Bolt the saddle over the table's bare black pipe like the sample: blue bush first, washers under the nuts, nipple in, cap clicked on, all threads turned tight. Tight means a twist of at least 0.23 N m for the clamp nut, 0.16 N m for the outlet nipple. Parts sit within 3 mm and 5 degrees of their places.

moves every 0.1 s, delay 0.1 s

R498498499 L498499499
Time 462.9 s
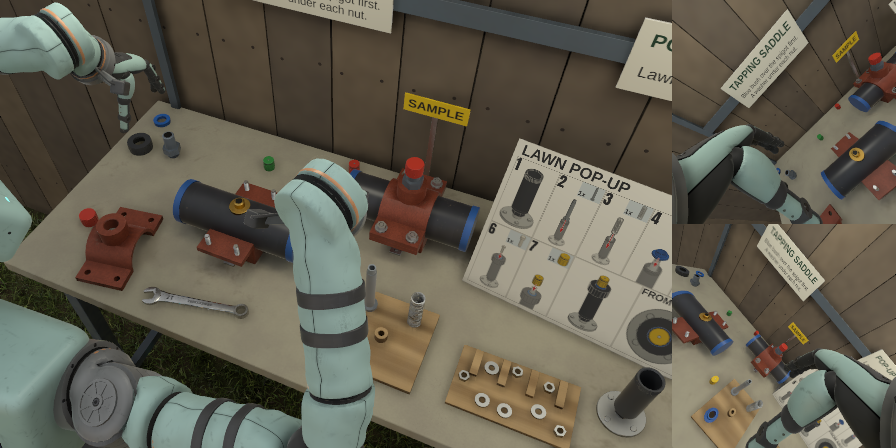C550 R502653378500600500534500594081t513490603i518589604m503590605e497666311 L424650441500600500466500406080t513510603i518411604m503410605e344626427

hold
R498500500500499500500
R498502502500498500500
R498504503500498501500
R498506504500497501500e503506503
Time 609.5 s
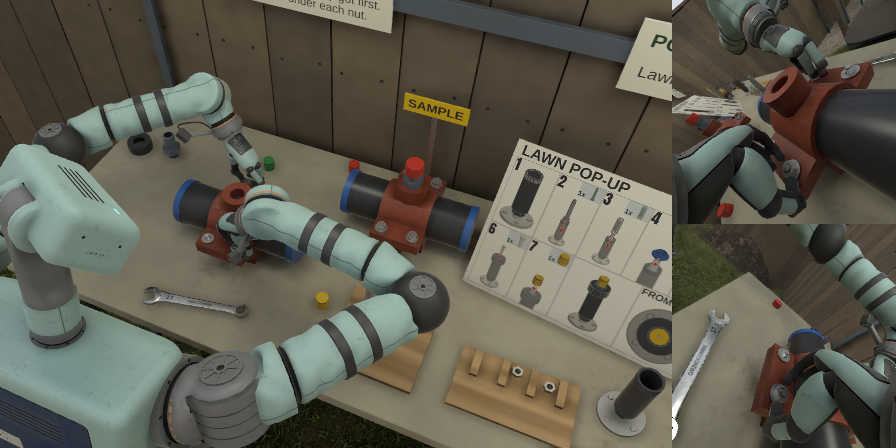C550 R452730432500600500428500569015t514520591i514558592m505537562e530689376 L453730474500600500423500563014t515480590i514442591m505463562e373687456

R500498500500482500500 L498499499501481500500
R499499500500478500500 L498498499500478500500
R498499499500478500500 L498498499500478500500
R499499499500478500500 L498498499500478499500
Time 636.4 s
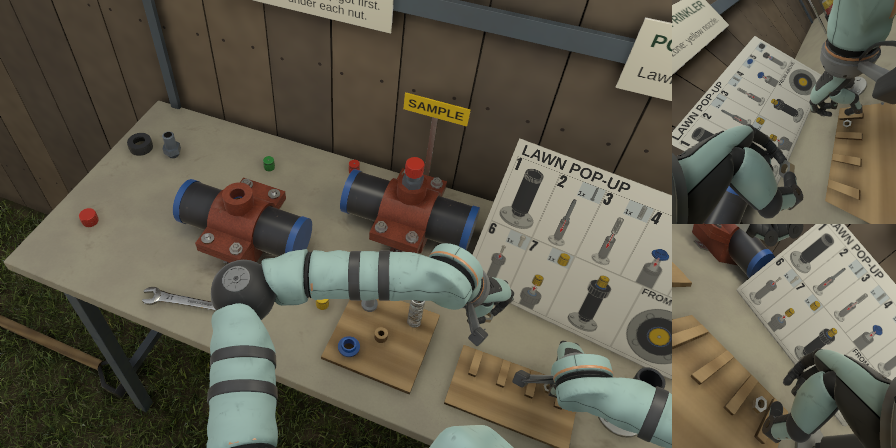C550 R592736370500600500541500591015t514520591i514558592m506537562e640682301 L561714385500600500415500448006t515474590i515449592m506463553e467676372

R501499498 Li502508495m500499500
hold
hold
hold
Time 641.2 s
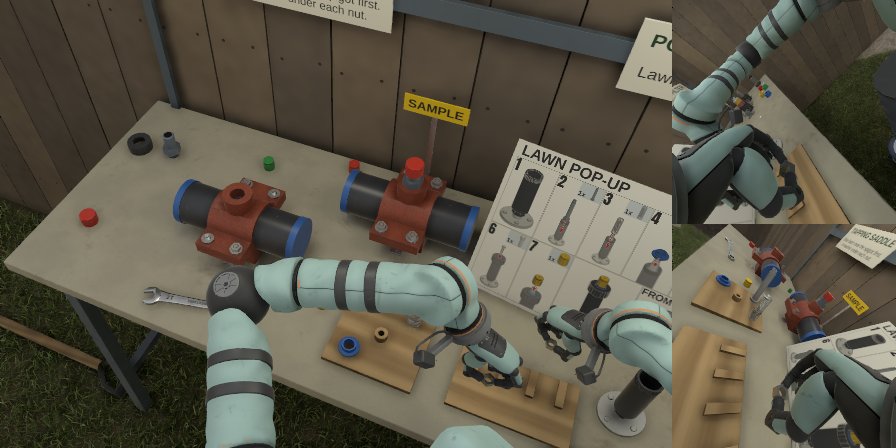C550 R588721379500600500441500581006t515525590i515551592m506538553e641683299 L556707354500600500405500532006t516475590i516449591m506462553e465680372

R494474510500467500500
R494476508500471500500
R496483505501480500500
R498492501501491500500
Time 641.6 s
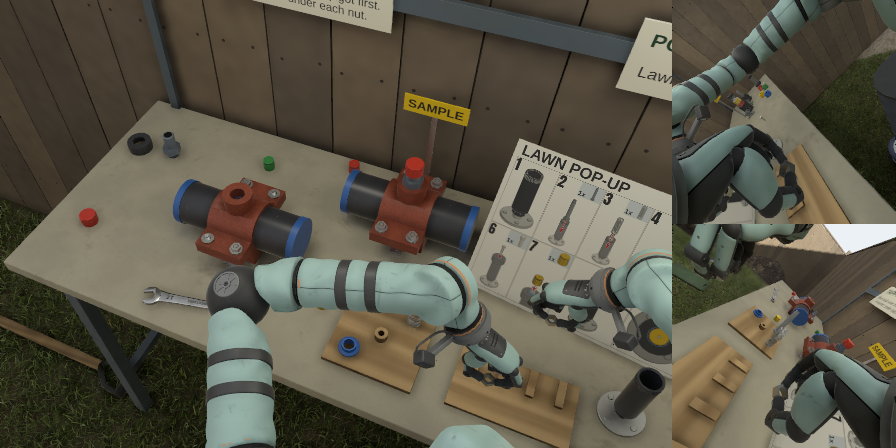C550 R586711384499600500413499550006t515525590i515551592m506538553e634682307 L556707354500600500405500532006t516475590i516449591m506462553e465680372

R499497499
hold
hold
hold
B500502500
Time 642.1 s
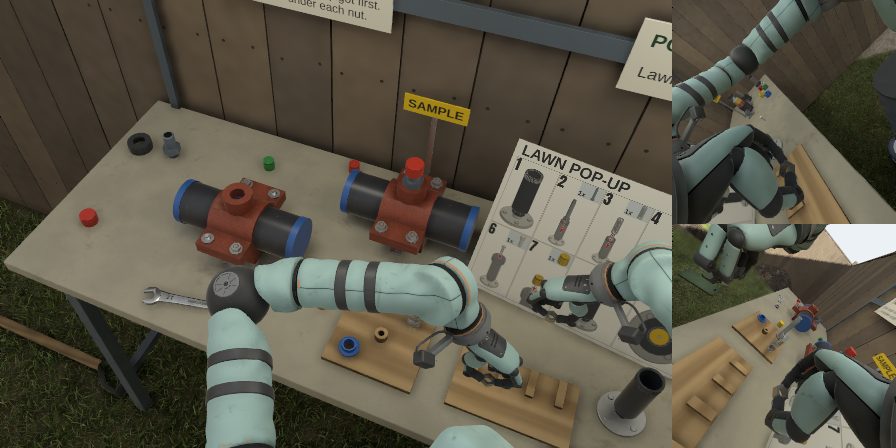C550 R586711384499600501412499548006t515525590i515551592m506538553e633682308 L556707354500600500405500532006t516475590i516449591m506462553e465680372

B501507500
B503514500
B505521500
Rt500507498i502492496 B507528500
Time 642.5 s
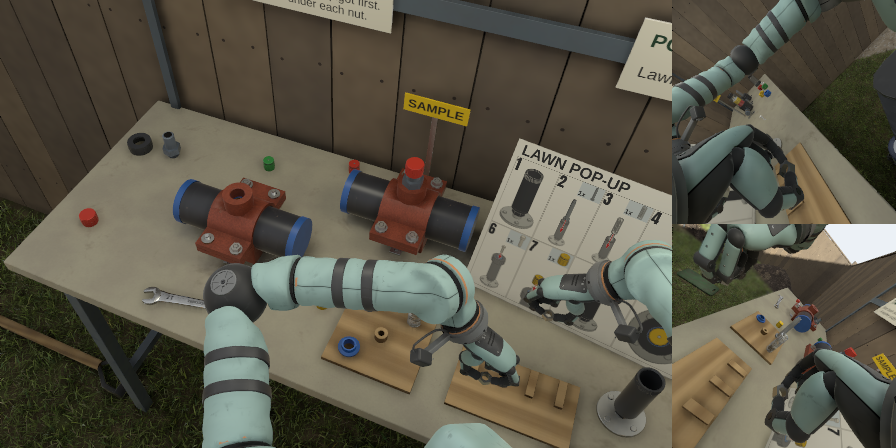C550 R583711386499600501412499548006t515525590i515551592m506538553e628682311 L554707356500600500405499532006t516475590i516449591m506462553e460680375

B508535500
B509541500
B510547500
B511552500
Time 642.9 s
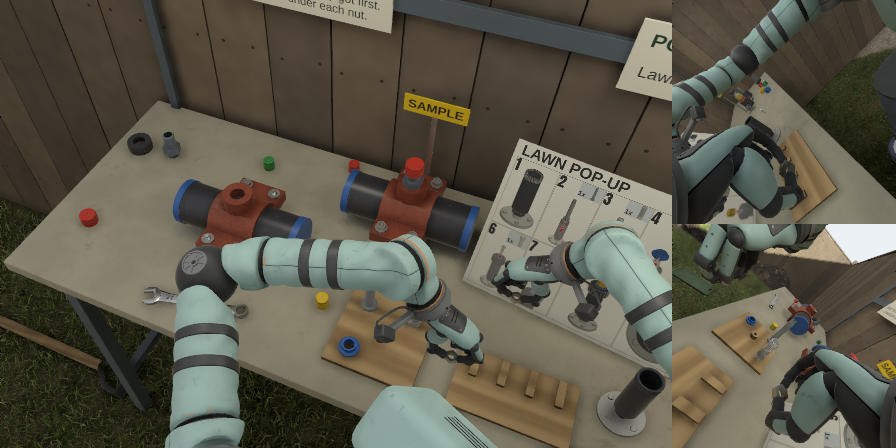C550 R570711396499600501412499548006t514525591i516550592m506538553e614682322 L540707366500600500405500532006t516475590i516449591m506462553e445680386

B512557500
B513562501
B514564501
B515566500
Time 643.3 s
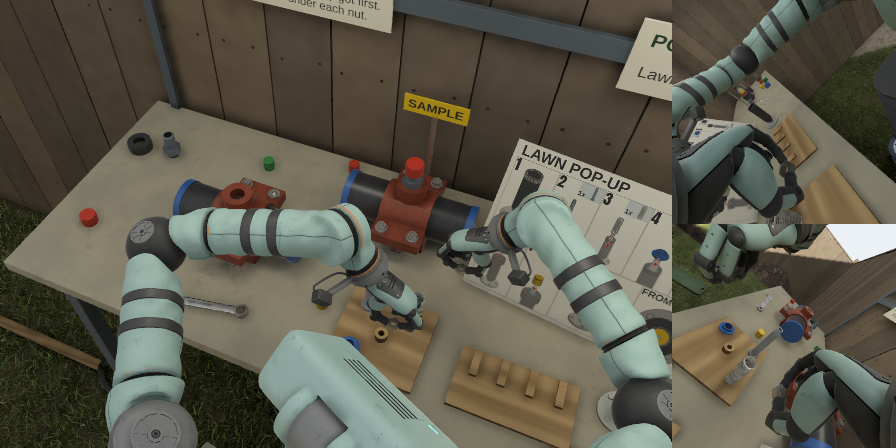C550 R547711411500600500412499548006t514525591i516550592m506538553e591683338 L518707382500600500405500532006t516475590i516449591m506462553e423680401

B515567500
R497497498500500499500 B515569500
B515569501
B515568501
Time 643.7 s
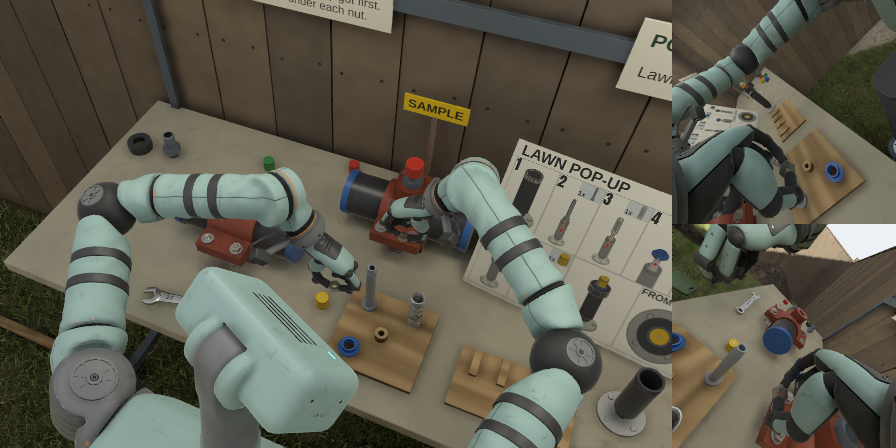C550 R523711429500600500412500548006t514525591i516550592m506538553e567682356 L493707400500600500405500532006t516475590i516449591m506462553e398680419

L501499499 B515567500
B515565500
B514562500
B512558500
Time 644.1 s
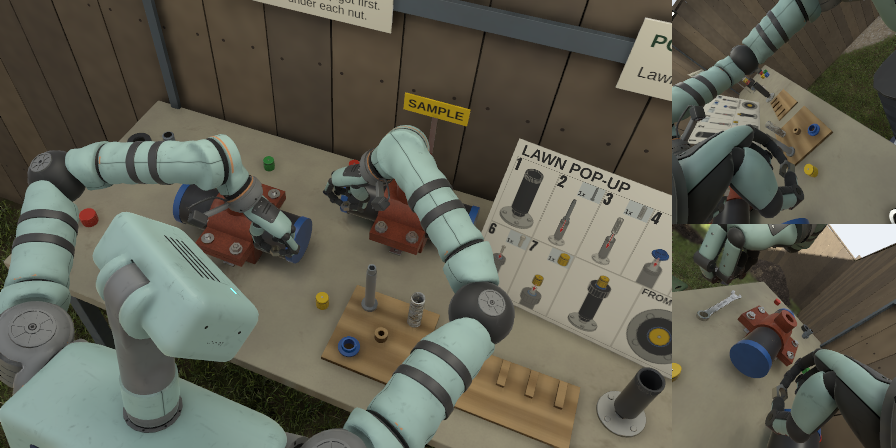C550 R498711447500600500412500548006t514525591i516550592m506538553e543682373 L468707418500600500405500532006t516475590i516449591m506462553e374680437

B511554500
B511549501
B510543501
B508537500
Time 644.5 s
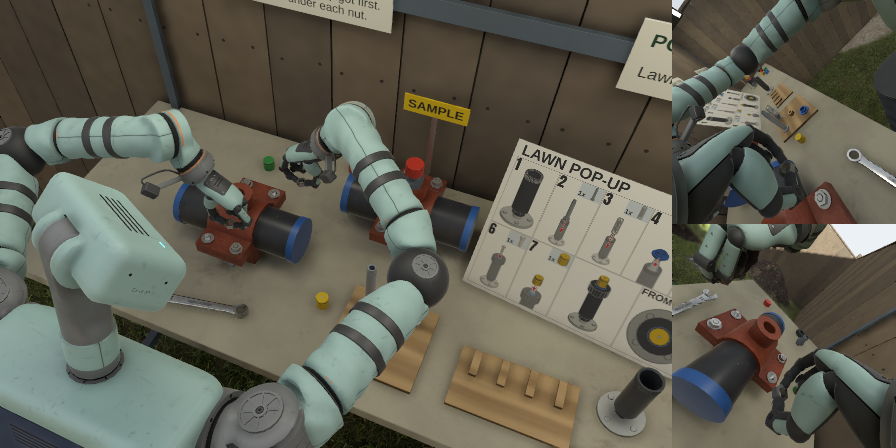C550 R478711461500600500412500548006t514525591i516550592m506538553e524682386 L449707431500600500405500532006t516475590i516449591m506462553e356680450

B507531500
B505524500
B504516500
B502509500
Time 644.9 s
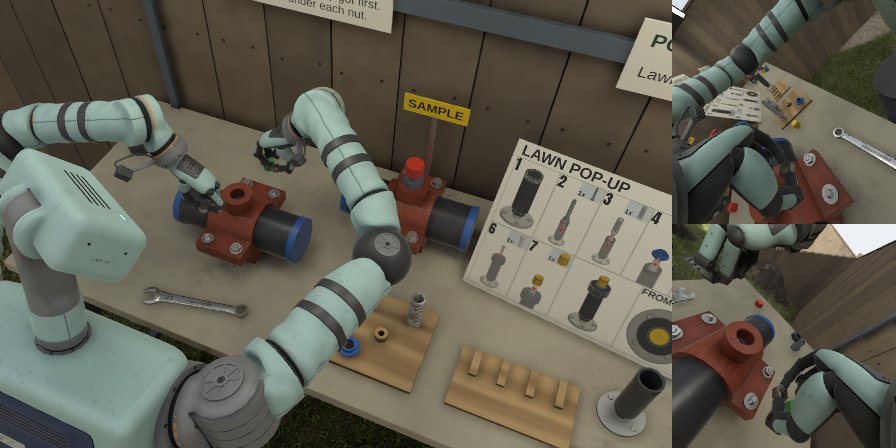C550 R468711468500600500412500548006t514525591i516550592m506538553e515682393 L438707439500600500405500532006t516475590i516449591m506462553e347680456

Rt502507497
hold
hold
hold
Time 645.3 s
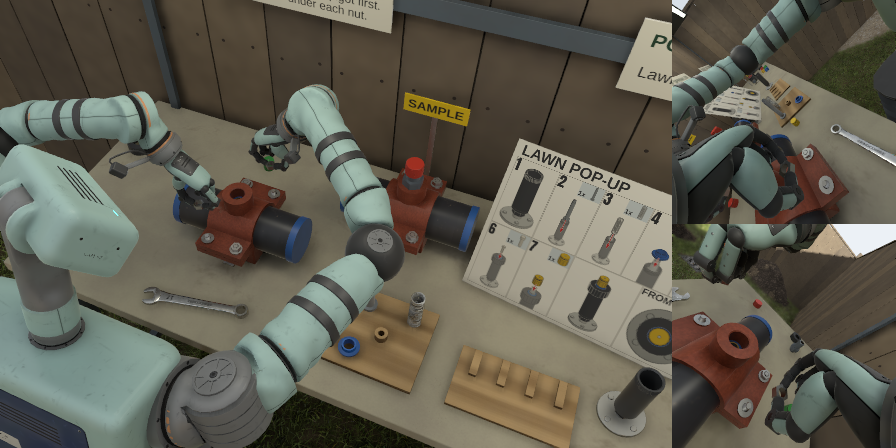C550 R467711469500600500412500548006t515525591i516550592m506538553e514682393 L438707439500600500405500532006t516475590i516449591m506462553e346680457

hold
R498511499 L498510499
R499522498 L499520498
R499523498 L500523497
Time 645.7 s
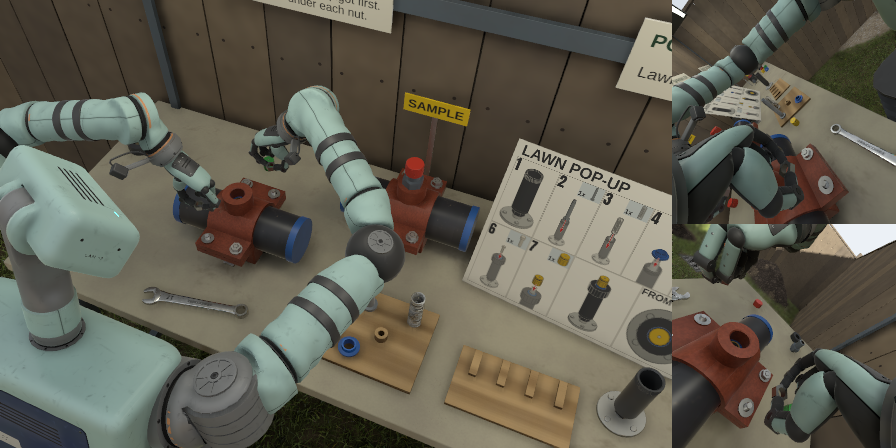C550 R467715469500600500412500547006t515525591i516550592m506538553e515685393 L437711439500600500405500532006t516475590i516449591m506462553e345683457

R499518498 L499522497
R499510498 L498519498
L498514498
L499507498
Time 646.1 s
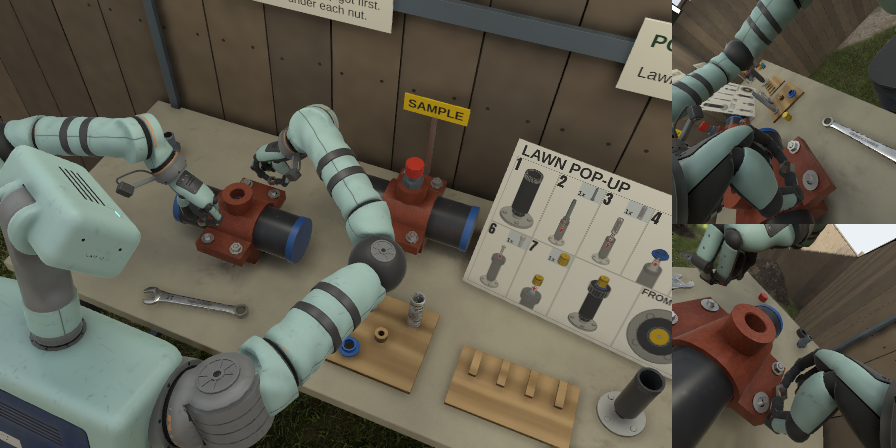C550 R467722468500600500412500548006t515525591i516550592m506538553e515688392 L437719439500600500405500532006t516475590i516449591m506462553e344687457

L500502499500499500500
hold
hold
hold
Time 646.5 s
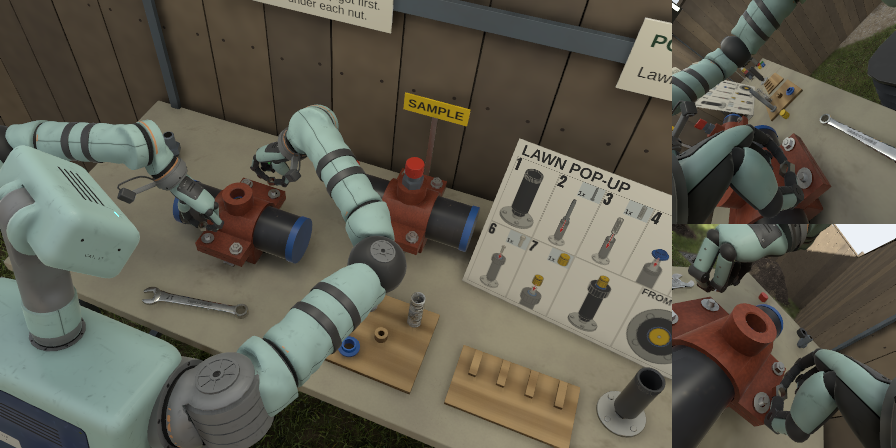C550 R467722468500600500412500548006t515525591i516550592m506538553e515688392 L437722438500600500405500531006t516475590i516449591m506462553e344689457

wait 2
R500505499499499500500 L500504499
R500511499 L500511499
R500513499 L500513499
R499511499 L500511499
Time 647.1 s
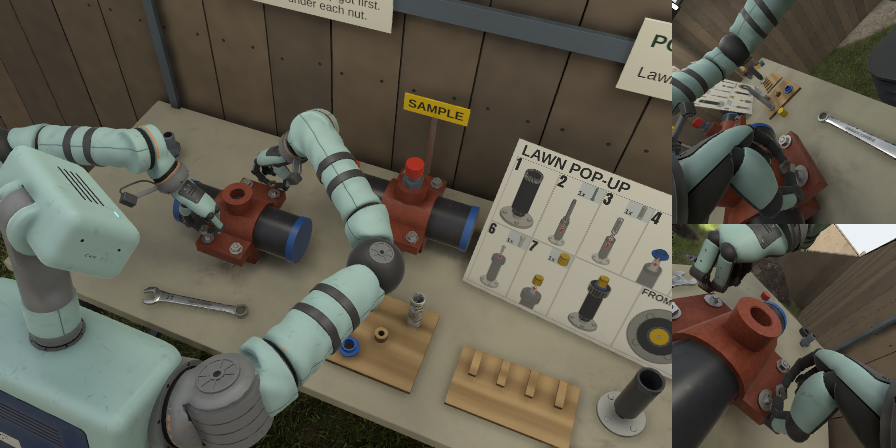C550 R467726468500600499412500547006t515525591i516550592m506538553e515691393 L437726439500600500405500531006t516475590i516449591m506462553e344691457

R499508499 L500508499
R500505498 L500506499
R500502498
L499500499
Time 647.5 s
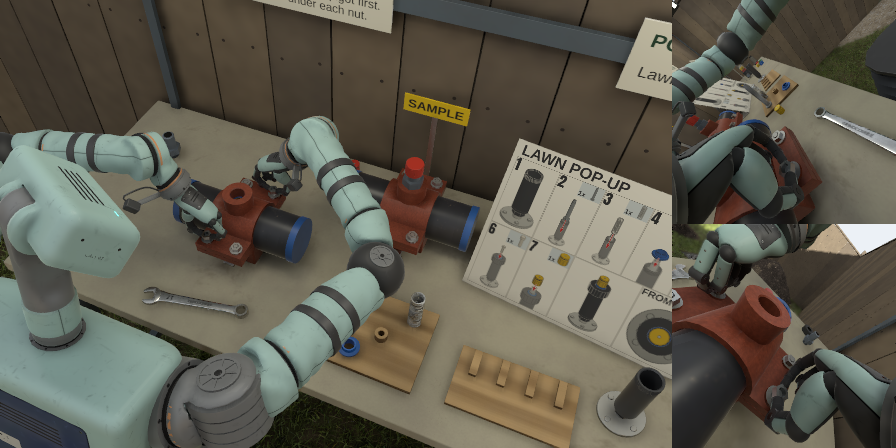C550 R467729469500600499412500547006t515525590i516550592m506538553e515693393 L437729439500600500405500531006t516475590i516449591m506462553e344693456

L499500499500501500500
hold
L499500499500500500500
hold
hold
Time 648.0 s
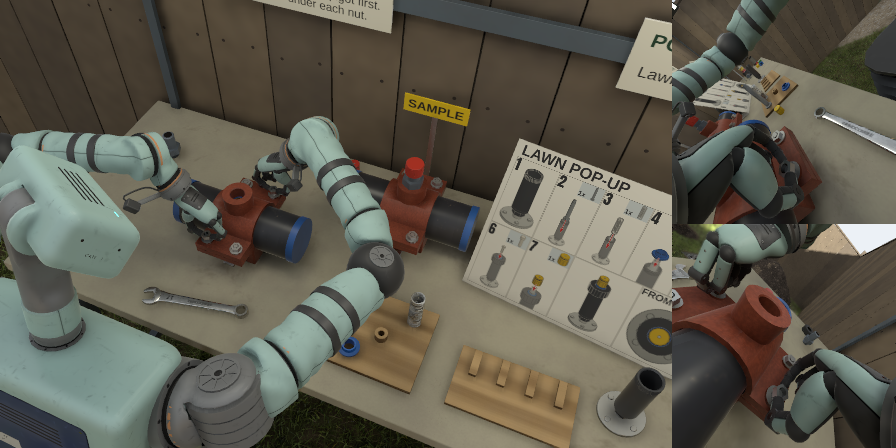C550 R467729468500600499412500547006t515525590i516551591m506538553e515693393 L437729439500600500405500531007t516475590i515449591m506462553e344693456

Rt501504499i500496498 Lt499497499i500504498
Rt500500501i500499500 Lt500500501i500501500
Rt500499500i500501500 Lt500501500i500499500
Rt500498500i500502500 Lt500502500i500498500
Rt500497500i500502500 Lt500502500i500498500
Rt500497500i500502500 Lt500502500
Rt500499500 Lt500500499i500499500
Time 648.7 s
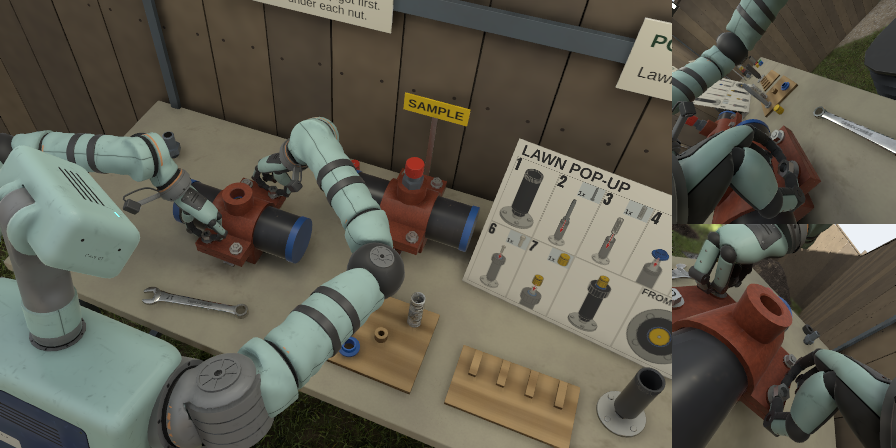C550 R467729468500600499412500547010t515522591i516553592m506538553e515693392 L437729439500600500405500531010t516477591i515447591m506462553e344694456

Rt500501500i500503500m500499503 Lt499500500i500498500m500501503
R500498494i499502500m500500505 L498497502i499498500m500500505
R502496486m500500505 L496495509m500500505
R505495491t499501500m500500505 L493495504i499499501m500500505
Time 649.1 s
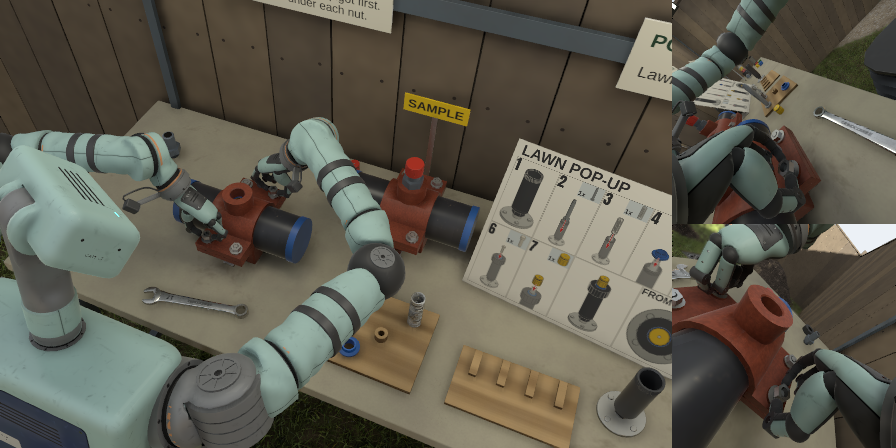C550 R467729467500600499412500547011t515522591i515556592m506537557e517693390 L437729440500600500405500531011t515477591i515445591m506462557e343693456

R510497507m500499504 L491497488m500501504
R506498517 L497499480
R494499515i499495498 L509499484i501506498
R485499503 L516499497
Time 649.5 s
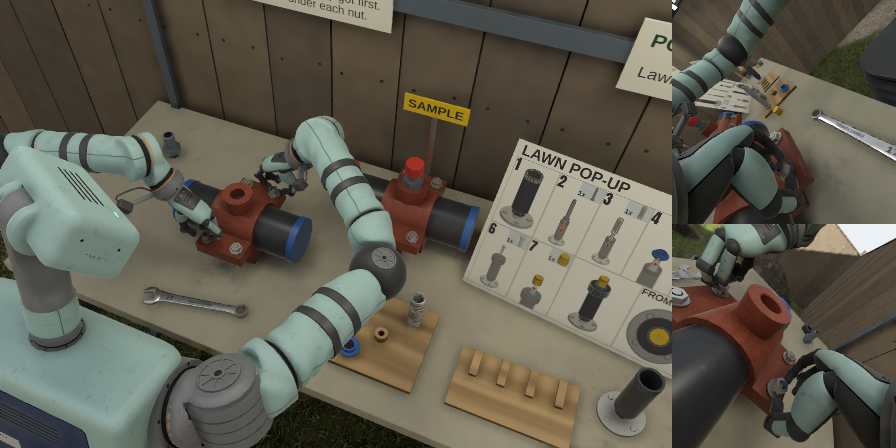C550 R469728470500600499412500547011t514523591i515557592m506536561e513692394 L435728436500600500405500531012t515478591i514443592m506463561e344692456

R485499488 L514499512i500501500
R492498481m500500501 L503498517i500499500m500500501
R505499482t504504498 L491499514t494494498i500499500
R515499495 L485500502t495495498
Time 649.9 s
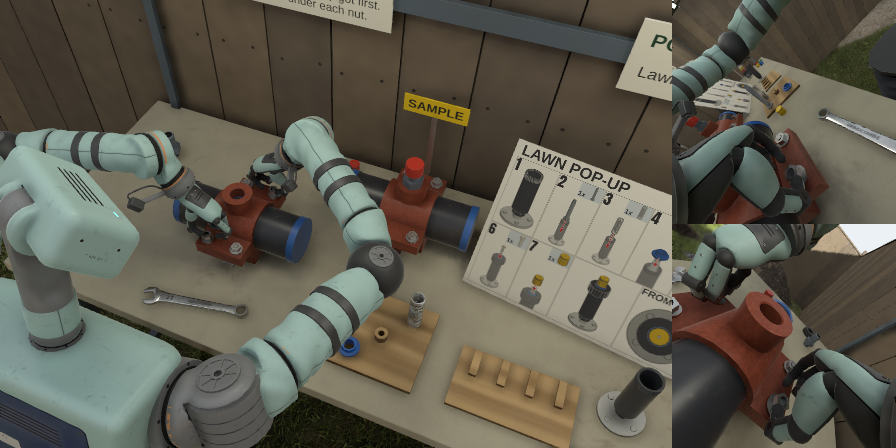C550 R465728466500600500412500547011t513522591i514555591m506536562e517693390 L439728440500600500405500531013t516479592i514445592m506463562e344693456

R515499510 L486499486t499498499
R507499517t500500501i500499500 L496498480
R494499515t500500501i501496499 L509499484t501501500i501505499
R485498503e491497508 L516499497
